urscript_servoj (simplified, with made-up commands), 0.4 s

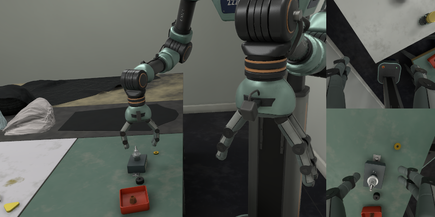R joints -21 26 108 24 -86 -127, 310 -347 80, 0 0 -100, -71 71 0, 80, tips 0 -53 146, 12 44 145, -12 44 145. L joints 38 -7 77 -6 -115 92, 592 189 289, 0 0 -100, 0 -100 0, 126, tips 0 75 145, 12 -74 147, -12 -74 147. Torso joints 856. Camera 1042 343 557, -74 -58 -33, -59 80 -8
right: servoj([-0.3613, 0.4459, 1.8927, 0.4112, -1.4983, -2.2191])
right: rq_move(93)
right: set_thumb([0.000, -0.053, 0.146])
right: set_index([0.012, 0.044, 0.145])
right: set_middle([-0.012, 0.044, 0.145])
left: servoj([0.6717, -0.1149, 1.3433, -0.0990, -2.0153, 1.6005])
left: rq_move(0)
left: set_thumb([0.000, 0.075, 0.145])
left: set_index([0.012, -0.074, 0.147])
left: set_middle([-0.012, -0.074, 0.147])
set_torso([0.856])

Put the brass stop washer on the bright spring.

right: servoj([-0.5282, 0.4682, 1.9210, 0.4065, -1.3570, -2.1973])
right: rq_move(153)
right: set_thumb([0.000, -0.040, 0.138])
right: set_index([0.012, 0.025, 0.130])
right: set_middle([-0.012, 0.025, 0.130])
left: servoj([0.6730, -0.1148, 1.3405, -0.0990, -2.0139, 1.6007])
